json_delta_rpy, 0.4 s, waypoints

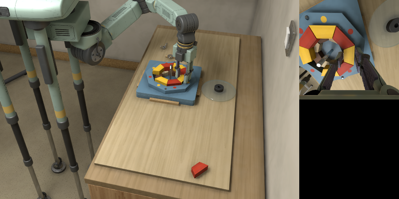R 633 -23 944, 0 0 -100, 87 -50 0, 34. Base. Camera 616 -1156 1771, -8 76 -65, 99 11 0

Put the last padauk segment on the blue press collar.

{"arm": {"position": {"x": 0.4, "y": -4.0, "z": 8.0}, "rotation": {"roll": 0.4, "pitch": 0.0, "yaw": -0.5}, "grip": 0.30}, "base": {"forward": -0.2, "left": 0.0, "turn_left": 0.0}}
